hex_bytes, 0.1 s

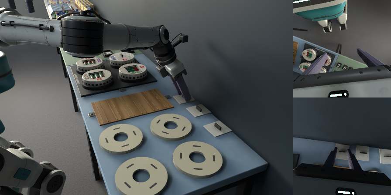R 129 470 820, 40 90 16, 37 0 -93, 42. L -525 198 1094, 0 100 0, -81 0 59, 128. Base. Camera 483, -1 51 86, 100 2 0

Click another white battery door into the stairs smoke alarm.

800800800800800800FC8800800800800800800000800800800
